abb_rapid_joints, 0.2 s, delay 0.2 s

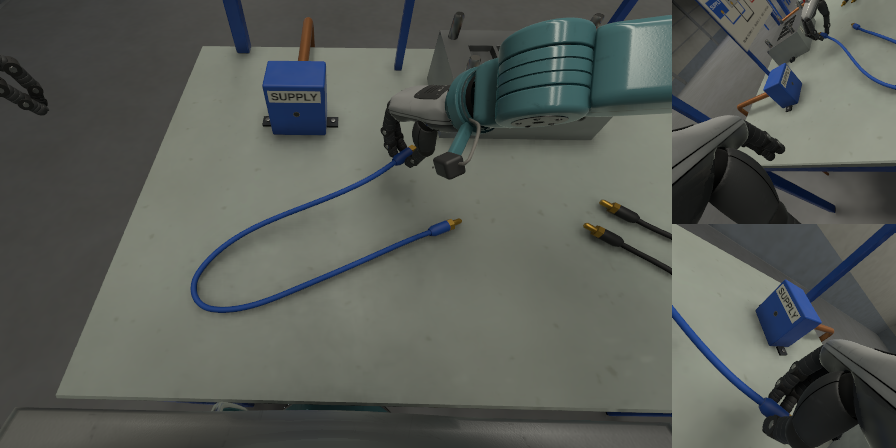R joints 115 42 -110 123 54 -52 59, 501 -93 72, 10 -2 -99, 80 59 7, 12, tips 15 33 124, 23 60 125, 6 60 124. L joints 39 69 5 101 97 -96 -31, 450 420 165, 0 0 -100, -65 76 0, 96, tips 15 12 123, 21 -104 125, 4 -107 125. Torso joints 233. Base. Head 1 59. Camera 167 1 421, 52 1 -86, 2 -100 0
T_ROB_R: MoveAbsJ [115.1,42.0,-110.4,123.1,54.3,-51.8,59.4], vmax, fine, tool0;
T_ROB_R: g_MoveTo 11.7;
T_ROB_R: Set_thumb [14.6,33.1,123.9];
T_ROB_R: Set_index [23.3,59.8,125.2];
T_ROB_R: Set_middle [6.0,59.9,124.4];
T_ROB_L: MoveAbsJ [39.4,68.8,5.3,100.8,97.4,-96.0,-31.0], vmax, fine, tool0;
T_ROB_L: g_MoveTo 96.0;
T_ROB_L: Set_thumb [15.3,12.3,123.0];
T_ROB_L: Set_index [21.3,-103.7,124.9];
T_ROB_L: Set_middle [3.9,-106.8,124.7];
Set_torso [232.6];
Set_base [0.0,0.0,0.0];
Set_head [1.1,59.0];

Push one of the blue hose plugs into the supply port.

T_ROB_R: MoveAbsJ [114.6,40.3,-110.1,120.9,56.4,-48.3,54.9], vmax, fine, tool0;
T_ROB_R: g_MoveTo 0.0;
T_ROB_R: Set_thumb [15.7,49.4,118.2];
T_ROB_R: Set_index [22.0,51.1,122.3];
T_ROB_R: Set_middle [5.5,52.1,121.3];
T_ROB_L: Set_thumb [15.2,12.0,123.1];
T_ROB_L: Set_index [21.4,-105.5,124.3];
T_ROB_L: Set_middle [3.8,-106.6,124.7];
